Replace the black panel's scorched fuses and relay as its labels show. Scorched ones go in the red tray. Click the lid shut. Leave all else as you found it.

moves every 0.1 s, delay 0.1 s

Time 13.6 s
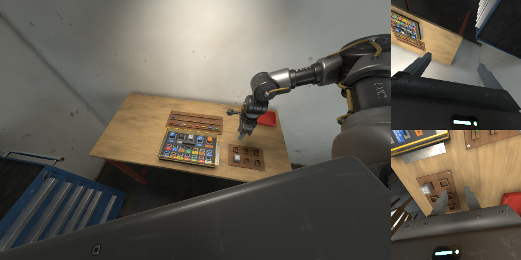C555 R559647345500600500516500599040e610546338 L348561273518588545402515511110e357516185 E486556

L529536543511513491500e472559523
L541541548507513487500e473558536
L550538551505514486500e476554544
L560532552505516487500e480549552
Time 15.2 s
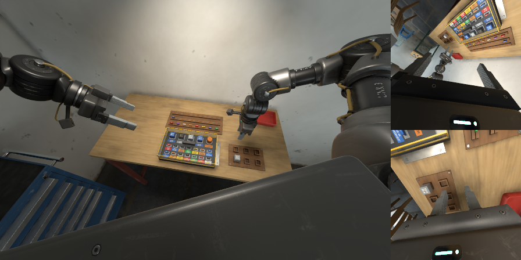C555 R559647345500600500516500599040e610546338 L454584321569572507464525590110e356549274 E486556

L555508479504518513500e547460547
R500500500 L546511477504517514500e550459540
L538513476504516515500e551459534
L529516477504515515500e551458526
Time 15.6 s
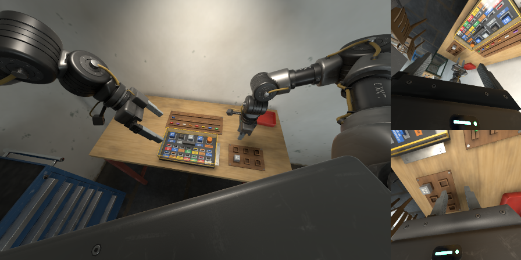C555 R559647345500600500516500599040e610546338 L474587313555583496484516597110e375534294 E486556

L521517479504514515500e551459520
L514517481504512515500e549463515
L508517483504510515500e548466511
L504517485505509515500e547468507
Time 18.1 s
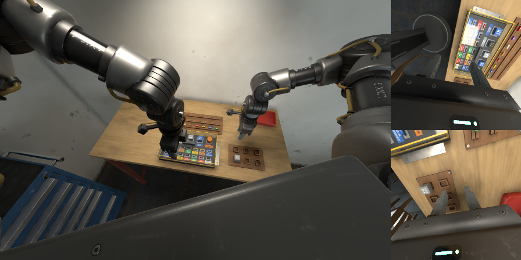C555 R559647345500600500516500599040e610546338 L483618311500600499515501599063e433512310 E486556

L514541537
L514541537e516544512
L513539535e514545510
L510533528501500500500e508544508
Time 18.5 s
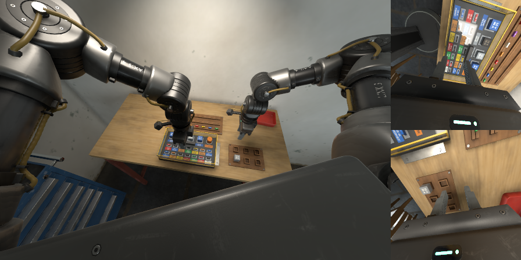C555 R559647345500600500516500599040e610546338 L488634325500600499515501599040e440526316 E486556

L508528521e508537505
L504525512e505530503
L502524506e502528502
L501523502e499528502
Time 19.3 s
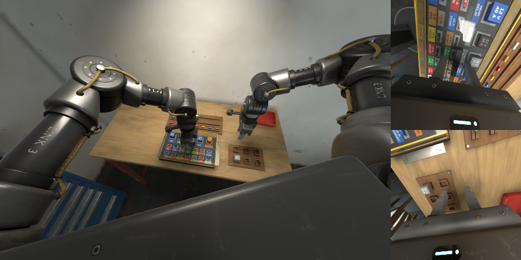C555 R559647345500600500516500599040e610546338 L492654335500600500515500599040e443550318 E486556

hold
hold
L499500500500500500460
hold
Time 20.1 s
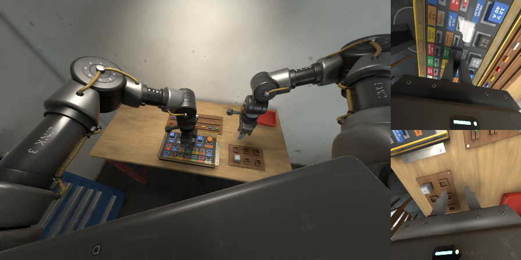C555 R559647345500600500516500599040e610546338 L491654335500600500515500599014e443550318 E486556

L500496499
L500489499
L500480499
L500471499
L496473500
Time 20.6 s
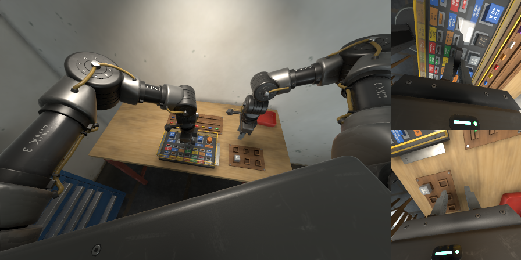C555 R559647345500600500516500599040e610546338 L492648334500600500516500599013e442546318 E486556

L489477502
L476485505
L460492507
R495500497500500500480 L446498509e456491497
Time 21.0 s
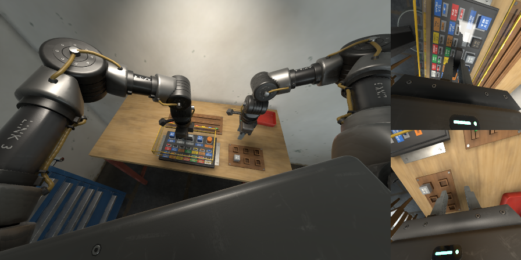C555 R559647345500600500516500599040e610546338 L485642336500600500516500599013e437541318 E486556

R488501492 L439500509
R477503485 L439499509
R467505478 L439498510
R459507473 L439499510
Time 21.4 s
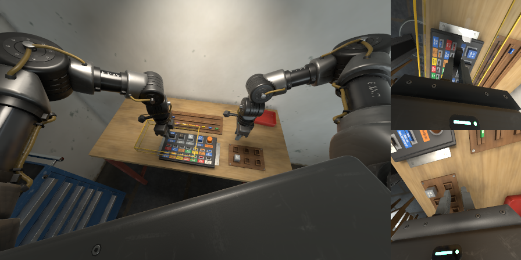C555 R551648340500600500516500599020e603547341 L460641340500600500516500599013e414538315 E486556

R455507470e447508521 L438500510e458494487
R453507470 L438499510e462493486
R453507470 L438498510e464494485
R456507470 L439498509
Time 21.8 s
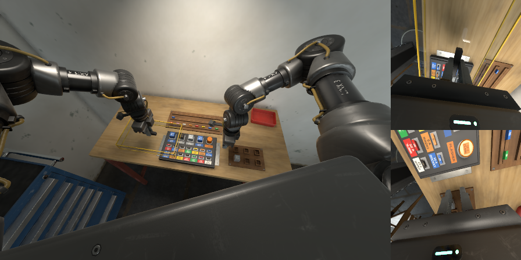C555 R536651330500600500516500599020e588550347 L439642343500600500516500599013e402537311 E486556

R459507472 L439499510e464507483
R466508477 L444501509
R475510483 L451504508
R485514490 L465512505
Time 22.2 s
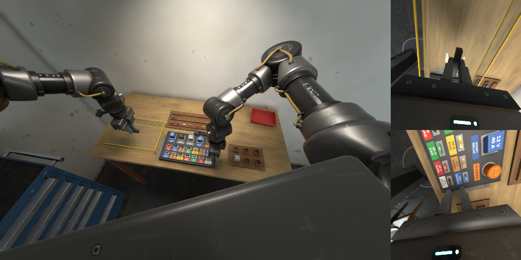C555 R520655319500600500516500599020e564556350 L414643347500600500516500599013e387539303 E486556

R493518495 L480523503e490525496
R498520498 L493530501e497530500
R501520499 L498530501e502525503
R500515500 L500524501e505516504
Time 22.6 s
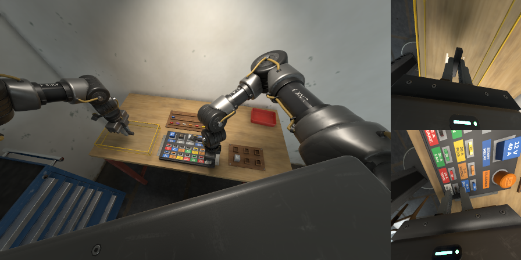C555 R517661317500600500516500599020e560561350 L408651348500600500515500599013e384546302 E486556

L500518499e503514503
R501502499501500500500 L500511499e501510500
L501504499e501503501
Le501499501
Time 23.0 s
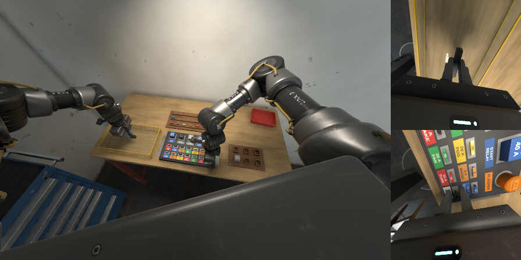C555 R518664317500600500516500599020e560565349 L407659348500600500515500599013e386553303 E486556

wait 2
R500500500 L500499500
hold
R500499500500500500480
hold
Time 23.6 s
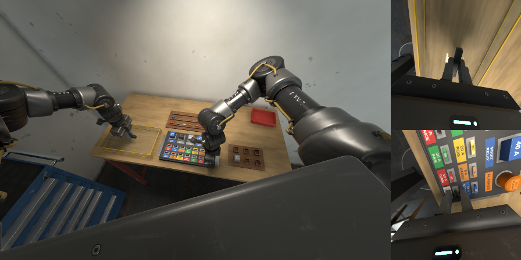C555 R518664317500600500516500599020e560565349 L408659348500600500515500599013e386553304 E486556

hold
hold
hold
hold
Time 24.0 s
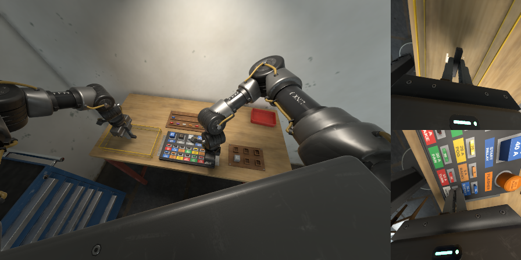C555 R518664318500600500516500599004e560565349 L408659348500600500515500599013e386553304 E486556

R500496500
R500490500
R500480500
R501469500
R505469503
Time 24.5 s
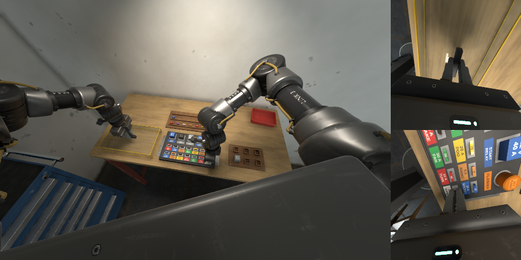C556 R518661317500600500516500599004e560563349 L408659348500600500515500599013e386553303 E486556

R511479509
R522489520500500499500
R533496530501500499500
R541499537e554490494
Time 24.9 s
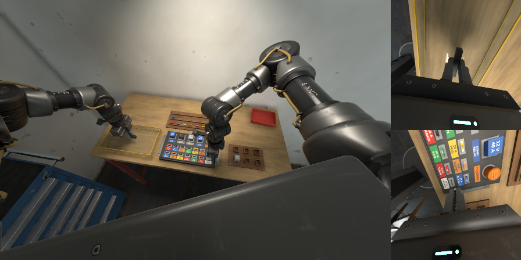C555 R523652323500600501515499599004e571554350 L408659348500600500515500599013e386553304 E486556

R545500540502500500500e557489491
R545500540502500500500
R545500540502500499500
R544499542502500499500
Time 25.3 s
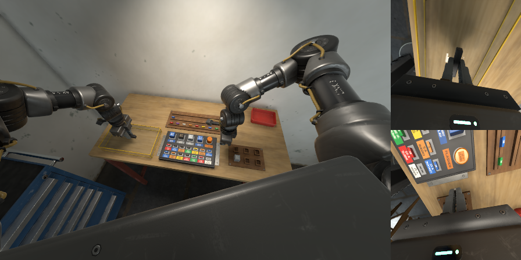C555 R540651338501600503515497599004e593549346 L408658348500600500515500599013e385552303 E486556

R543500541502500499500
R544500540503500499500
R545500540e528495486
R545499541502500499500e524495487
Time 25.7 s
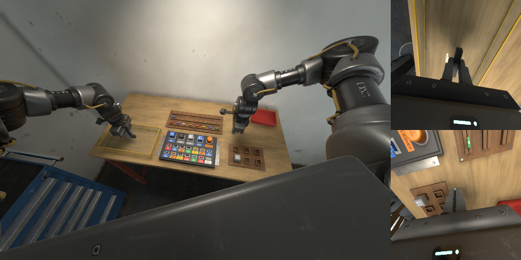C555 R555651353502600505515495599004e604548341 L408658348500600500515500599013e386552303 E486556

R543499541502500499500e522500488
R544500540503500499500e521507488
R545500540503500499500
R545502540503500499500
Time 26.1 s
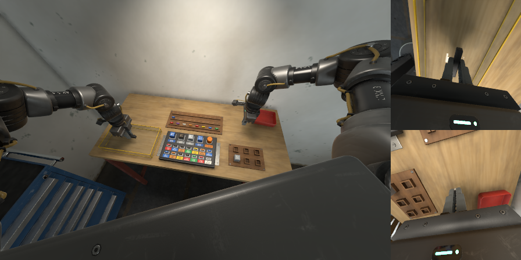C555 R572652369503600507515492599004e613549336 L408659348500600500515500599013e386553304 E486556

R544503540
R543506540
R542508539
R537509535
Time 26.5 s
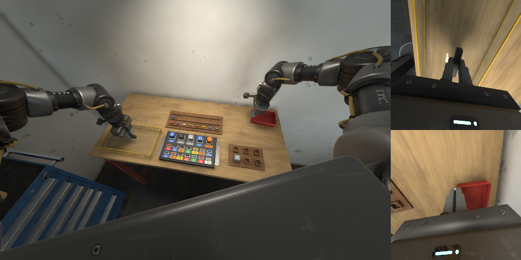C555 R590653385503600509515490598004e615551335 L408659348500600500515500599013e386553304 E486556

R530509527
R517506517
R508503507
hold
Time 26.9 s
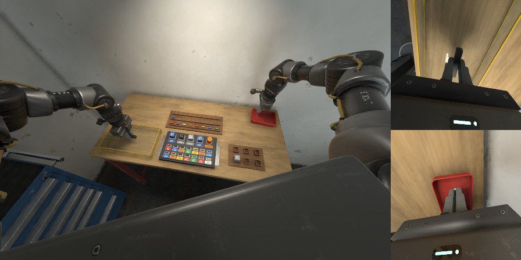C555 R602657396503600509515490598004e610555337 L408659348500600500515500599013e386553303 E486556

hold
hold
hold
R500506499
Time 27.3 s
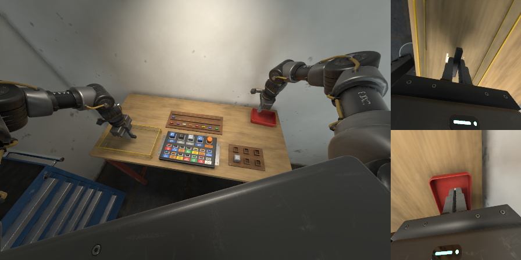C555 R602657397504599510515490598004e610555338 L408659348500600500515500599013e386553304 E486556

R500513498
R501520497
R501522498
R501522498
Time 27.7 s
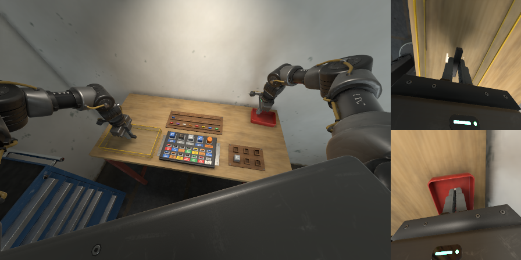C555 R602662396504599510515490598004e609558338 L408659348500600500515500599013e386553304 E486556

R500518498500500500516
R500510498
hold
hold
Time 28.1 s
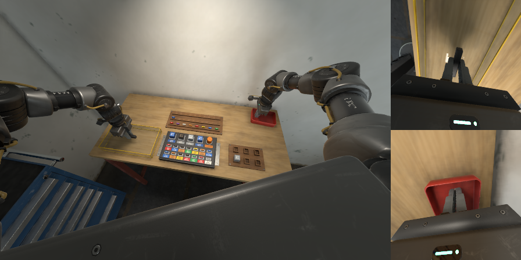C555 R602669395504599509515490598011e607563338 L408659348500600500515500599013e386553303 E486556

hold
hold
R500498500
R500490500
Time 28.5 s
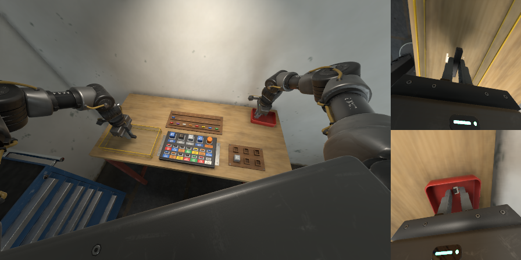C555 R602668395504599510515490598020e607563338 L408659348500600500515500599013e386553303 E486556

R500480500
R495470499
R488466498
R476473495
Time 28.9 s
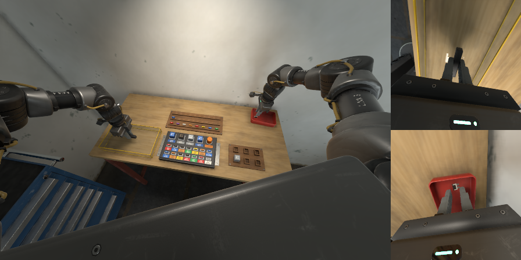C555 R601660395503599510515490598020e609558338 L408659348500600500515500599013e386553303 E486556

R463484493499500500500
R451494492498500500500
R445498492
R442500490498500501500e475499513
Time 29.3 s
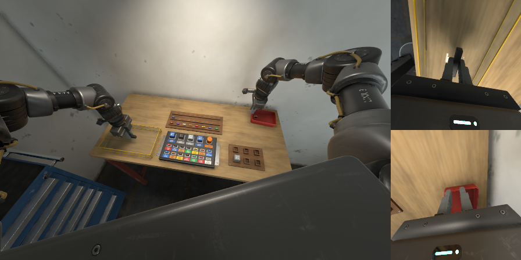C555 R586654393504600509515491598020e608553339 L408659348500600500515500599013e386553304 E486556

R442500489e472498514
R443500490498500501500
R444499490
R443500490
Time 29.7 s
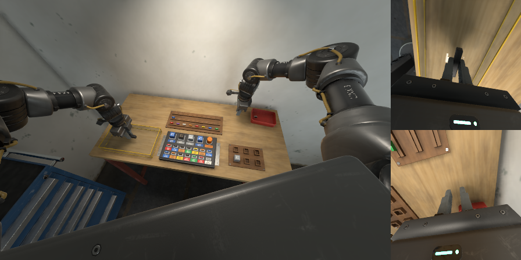C555 R561655389503600506515493599020e594553345 L408659348500600500515500599013e386553304 E486556

R443500490499500501500
R442500490498500501500
R443499491
R443499490499499501500
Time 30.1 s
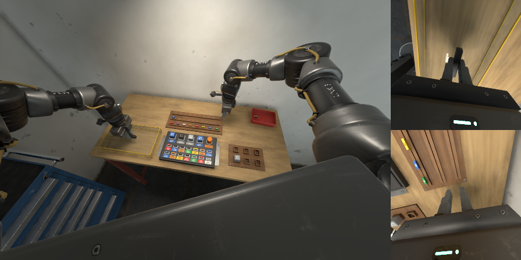C555 R541655385502600505516495599020e583555348 L408659348500600500515500599013e386553303 E486556

R442500490499499501500
R444500490498500500500
R443500491
R443499491499500501500
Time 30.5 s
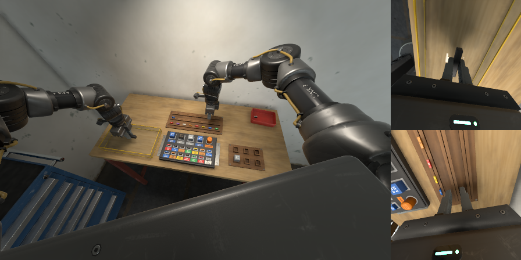C555 R518655381501600503515497599020e566557350 L408659348500600500515500599013e386553304 E486556

R443500490499500501500
R444499490499500501500
R447500490499500501500
R455501492499500501500
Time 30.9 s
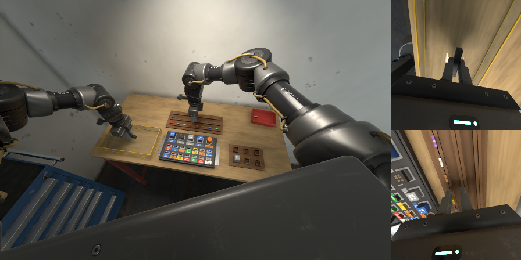C555 R496655378501600501515499599020e546559349 L408659348500600500515500599013e386553304 E486556

R466504494
R477509497
R485515497
R493521499
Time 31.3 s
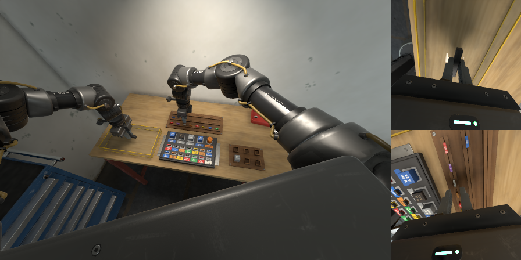C555 R484657375500600500515500599020e531561344 L408659348500600500515500599013e386553304 E486556

R497523499
R500522500
R500519500
R500512500
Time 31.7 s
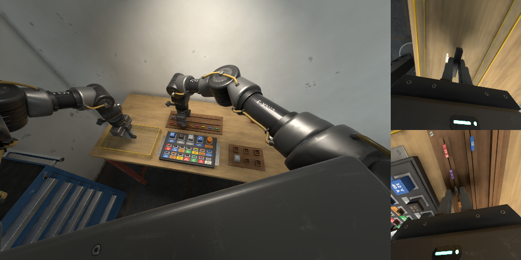C555 R482666375500600500515500599020e526568341 L408659348500600500515500599013e386553304 E486556

hold
hold
hold
hold
R501500500500500500480
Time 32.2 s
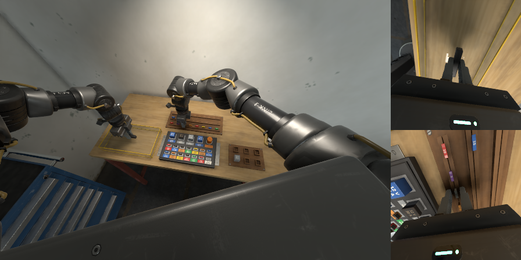C555 R482668375500600500515500599020e524570340 L408659348500600500515500599013e386553304 E486556

hold
hold
hold
R500498499
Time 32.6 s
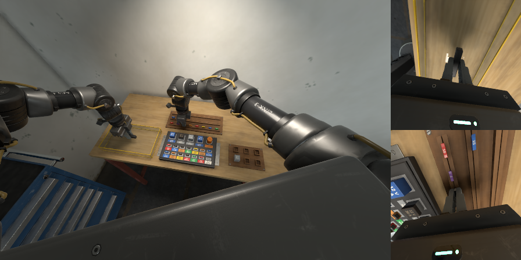C555 R482668375500600500515500599004e525570340 L408659348500600500515500599013e386553304 E486556

R500492499
R500483500
R501472499
R502466498
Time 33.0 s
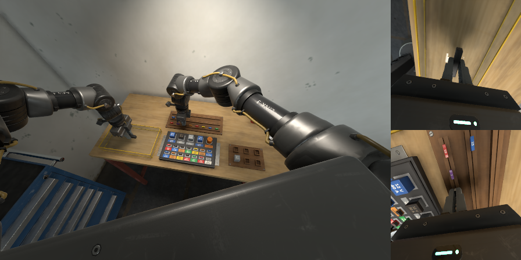C555 R482664375500600500515500599004e526568341 L408659348500600500515500599013e386553303 E486556

R505468491
R510477483
R518487471
R525494460
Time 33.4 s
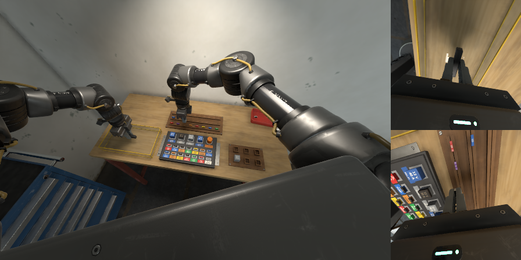C555 R486653369500600501515499599004e537559347 L408659348500600500515500599013e386553304 E486556

R530499452
R531500449
R530500449e534500504
R530500449e524492503
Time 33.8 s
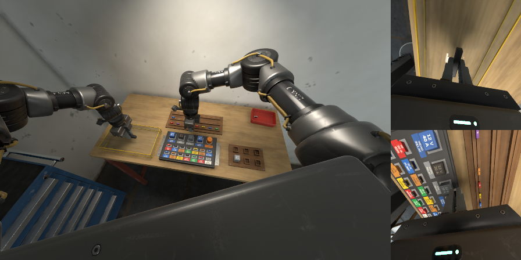C555 R496652353499600501515499599004e550559349 L408659348500600500515500599013e386553303 E486556

R530501449e519492502
R531501449e517498501
R531501449e515504500
R529501452e512506500
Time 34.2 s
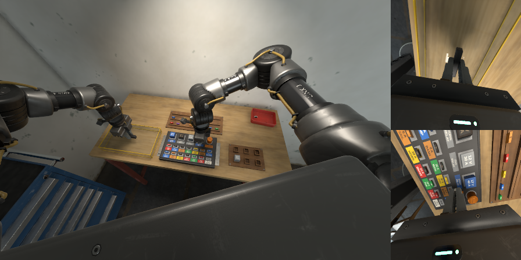C555 R508652334500600501515499599004e559557350 L408659348500600500515500599013e386553304 E486556

R524503461e507505500
R517506471e499502500
R511512481e496503500
R506518489e496507500
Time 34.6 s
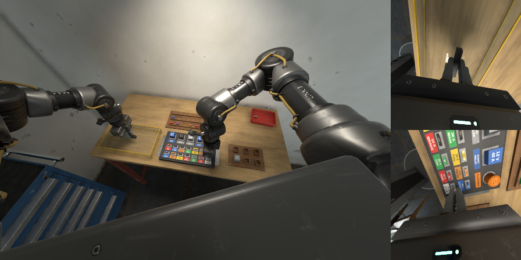C555 R516654320500600501515500599004e562559350 L408659348500600500515500599013e386553304 E486556

R503521495
R501520499
R501513500
hold
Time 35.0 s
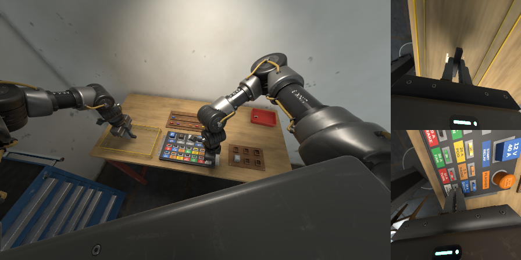C555 R517662318500600500515500599004e561564349 L408659348500600500515500599013e386553303 E486556

hold
hold
hold
R500503499
R501507499
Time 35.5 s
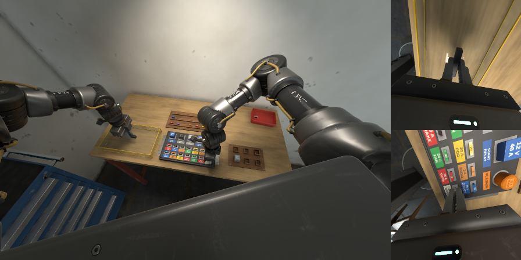C555 R518662318500600500515500599004e561564349 L408659348500600500515500599013e386553304 E486556

R503508499
R504506499
R500507500
R497507500
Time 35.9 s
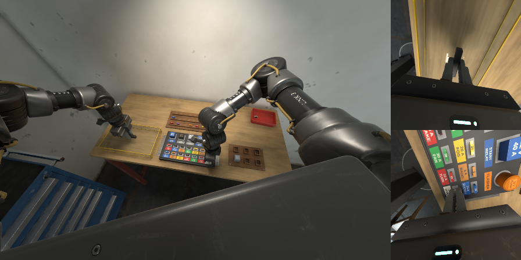C555 R518663318499600501515499599004e562566350 L408659348500600500515500599013e386553304 E486556

R499508500
R503509499
R501511499
R499512500499500500500
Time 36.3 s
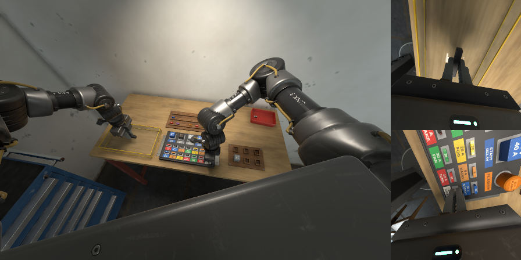C555 R518664318499600501515499599004e561566350 L408659349500600500515500599013e386553304 E486556

hold
R500508500
R500503500
R500499500
